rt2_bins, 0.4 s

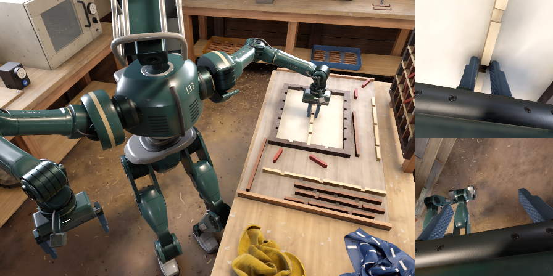R 370 -387 1071, 0 0 -100, 0 -100 0, 110. L 143 655 829, 0 0 -100, -77 -64 0, 22. Base. Camera 871 -310 1715, -65 37 -67, 53 85 -5

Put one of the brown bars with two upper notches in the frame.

0 128 128 128 128 128 128 0 129 128 139 128 128 128 203 128 128 128
